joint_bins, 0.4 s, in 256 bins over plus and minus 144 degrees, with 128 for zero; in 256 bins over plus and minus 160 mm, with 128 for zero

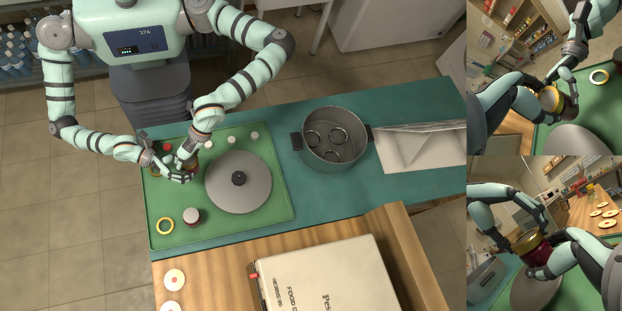R joints 47 23 -40 99 53 -34 93, 522 98 160, -8 97 -21, 100 8 0, 51, tips 12 7 104, 18 71 105, 3 72 105. L joints 97 64 -78 103 111 -61 26, 523 101 205, 0 2 -100, -62 79 1, 51, tips 13 -7 104, 18 -71 106, 3 -71 105. Torso joints 253. Base. Camera 896 135 1085, -38 11 -92, 20 98 3

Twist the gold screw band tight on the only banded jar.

128 128 128 128 128 128 128 116 128 128 128 128 128 128 128 128 128 123 118 137 108 159 101 82 115 128 128 128 128 128 128 128 128 128 128 128 128 128
